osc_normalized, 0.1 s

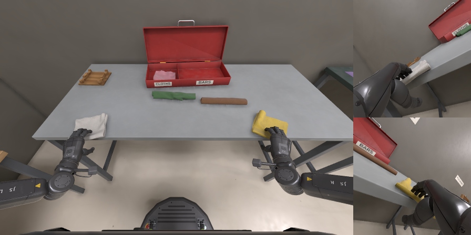R 408 -426 847, 66 -17 -73, 69 -25 68, 67, tips 15 6 125, 21 88 126, 4 88 125, -13 88 122, -27 89 109. L 396 409 846, 68 8 -73, -71 -16 -68, 68, tips 15 -6 125, 21 -88 125, 4 -89 125, -12 -89 121, -27 -91 109. Base. Head 0 49. Camera 82 0 1397, 64 0 -77, 0 -100 0

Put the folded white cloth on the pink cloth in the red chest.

[-0.015, 0.001, 0.002, 0.002, -0.008, 0.001, -0.39, 0.000, 0.000, 0.000, 0.000, 0.000, 0.000, 0.000, 0.000, 0.000, 0.000, 0.000, 0.000, 0.000, 0.000, 0.000, -0.006, -0.002, 0.001, 0.000, -0.010, 0.000, -0.37, 0.000, -0.009, 0.000, -0.003, 0.007, 0.000, 0.000, 0.000, 0.000, 0.000, 0.019, 0.000, -0.001, 0.019, -0.001, 0.000, 0.000, 0.000, 0.000, 0.000]
